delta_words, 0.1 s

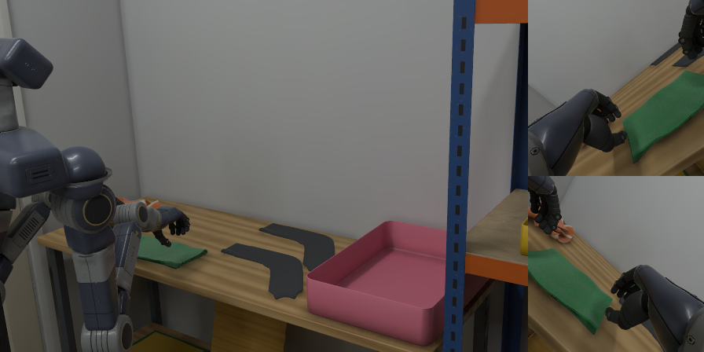R -290 632 1644, 18 88 43, 32 -47 82, 27, tips 15 26 124, 21 68 125, 4 68 125, -13 69 122, -28 70 110. L -462 630 1765, 32 88 34, -61 47 -64, 25, tips 15 -27 125, 21 -67 125, 4 -67 125, -13 -68 122, -28 -70 110. Base. Camera 1522, -1 28 96, 100 5 0

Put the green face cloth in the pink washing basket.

R right 4 down 3 away 3 tipnear 2 ccw 8 tipright 1 open 38t500478500i500522500m500521500r500520500l499520499 L right 7 up 6 away 5 tipnear 1 cw 4 tipleft 1 open 35t500520500i500481500m500484500r500486500l499482500 B500500500
